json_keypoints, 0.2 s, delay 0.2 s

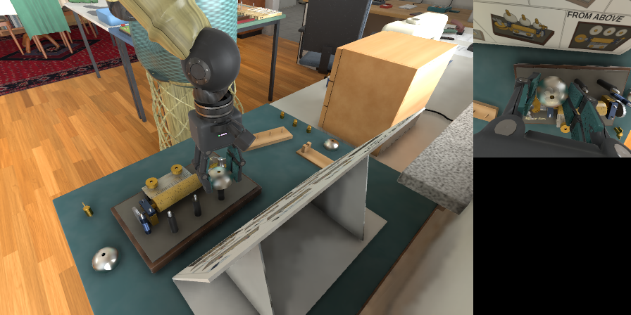R 725 -217 105, 0 0 -100, -1 -100 0, 53. Base. Camera 1069 -358 470, -67 35 -65, 47 88 -1
{"arm": {"points": [724.4, -217.5, 224.9, 724.8, -180.7, 105.0, 724.2, -253.4, 104.7]}, "base": [0.0, 0.0, 0.000]}

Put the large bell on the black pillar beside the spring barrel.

{"arm": {"points": [724.2, -217.4, 215.5, 724.7, -183.2, 95.6, 724.2, -250.7, 95.4]}}
